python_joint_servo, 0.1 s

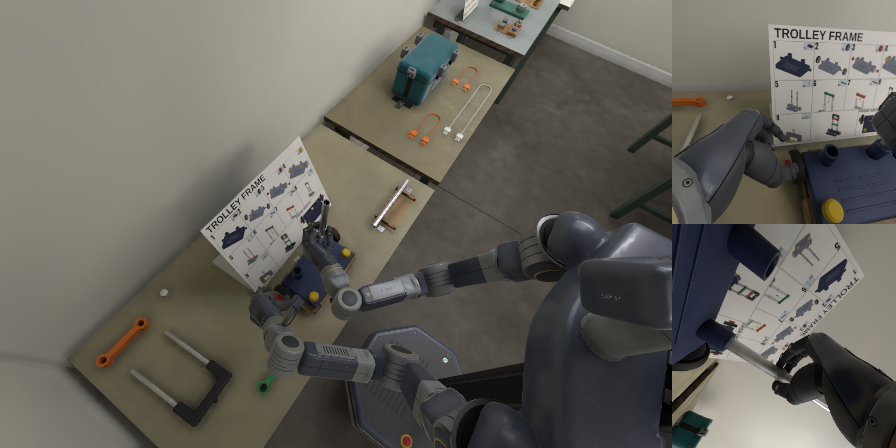R joints -27 33 -28 71 -71 -86 -9, 566 -62 196, 36 -93 -7, 93 37 -2, 17, tips 15 31 125, 23 63 125, 6 63 126, -10 43 56, -22 42 51. L joints -31 31 57 95 17 -82 -2, 562 151 130, 11 -63 -77, -98 -18 0, 24, tips 15 -20 124, 15 -74 125, 6 -44 74, -10 -40 66, -22 -39 60. Torso joints 522. Base. Camera 345 329 1016, 21 -45 -87, -81 -57 10
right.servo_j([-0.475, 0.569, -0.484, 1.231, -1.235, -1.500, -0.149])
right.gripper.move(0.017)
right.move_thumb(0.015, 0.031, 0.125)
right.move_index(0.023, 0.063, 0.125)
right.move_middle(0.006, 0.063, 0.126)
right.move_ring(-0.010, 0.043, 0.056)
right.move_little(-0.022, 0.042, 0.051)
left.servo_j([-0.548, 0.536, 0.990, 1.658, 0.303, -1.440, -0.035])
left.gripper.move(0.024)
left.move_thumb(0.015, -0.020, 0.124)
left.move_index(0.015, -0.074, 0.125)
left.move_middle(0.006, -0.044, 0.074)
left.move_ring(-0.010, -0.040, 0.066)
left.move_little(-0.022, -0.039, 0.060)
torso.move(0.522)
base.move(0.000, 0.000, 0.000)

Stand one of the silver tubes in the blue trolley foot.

right.servo_j([-0.475, 0.564, -0.485, 1.218, -1.237, -1.496, -0.131])
right.gripper.move(0.002)
right.move_thumb(0.016, 0.041, 0.122)
right.move_index(0.022, 0.058, 0.124)
right.move_middle(0.006, 0.058, 0.124)
right.move_ring(-0.011, 0.043, 0.056)
left.gripper.move(0.023)
left.move_middle(0.006, -0.043, 0.074)
left.move_little(-0.021, -0.039, 0.060)
